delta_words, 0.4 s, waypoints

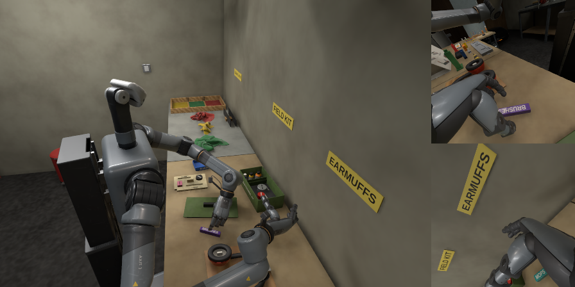R 220 603 642, 10 -4 99, 93 36 -8, 96, tips 17 -13 122, 29 106 123, 6 107 125, -18 107 121. L -21 841 783, -32 94 8, 7 -6 100, 37, tips 17 -10 124, 27 -83 125, 6 -44 75, -13 -40 67. Base. Camera 1709, -1 48 88, 100 1 0

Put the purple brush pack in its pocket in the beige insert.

R left 1 away 1 tipaway 0t500500500i500500500m500500500r500500500 L right 8 down 19 near 14 tipaway 0 open 1t500500500i500499500m500500500r500500500 B500500500
